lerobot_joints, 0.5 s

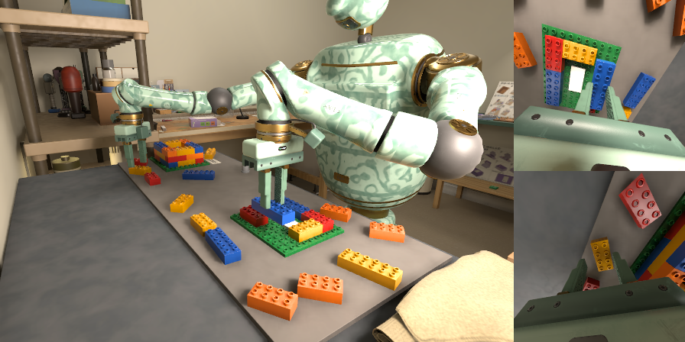R joints 83 28 -36 39 88 -125 -86, 659 -406 52, -1 1 -100, -80 -60 0, 47. L joints 80 30 -60 97 126 -140 26, 535 155 89, 0 0 -100, 100 6 0, 24. Torso joints 229. Base. Camera 868 601 323, -53 -79 -30, -83 55 0
{"right_j1.pos": 82.6, "right_j2.pos": 28.2, "right_j3.pos": -35.8, "right_j4.pos": 38.8, "right_j5.pos": 88.4, "right_j6.pos": -125.2, "right_j7.pos": -85.6, "right_grip.pos": 43, "left_j1.pos": 80.2, "left_j2.pos": 30.0, "left_j3.pos": -60.2, "left_j4.pos": 96.9, "left_j5.pos": 125.7, "left_j6.pos": -140.4, "left_j7.pos": 26.2, "left_grip.pos": 22, "t1.pos": 229.4, "forward.pos": 0.0, "left.pos": 0.0, "turn_left.pos": 0.0}

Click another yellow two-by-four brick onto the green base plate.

{"right_j1.pos": 82.5, "right_j2.pos": 28.3, "right_j3.pos": -35.8, "right_j4.pos": 38.8, "right_j5.pos": 88.4, "right_j6.pos": -125.2, "right_j7.pos": -85.6, "right_grip.pos": 43, "left_j1.pos": 77.5, "left_j2.pos": 31.8, "left_j3.pos": -58.7, "left_j4.pos": 97.7, "left_j5.pos": 123.7, "left_j6.pos": -140.0, "left_j7.pos": 22.6, "left_grip.pos": 0, "t1.pos": 229.4, "forward.pos": 0.0, "left.pos": -0.1, "turn_left.pos": 0.0}
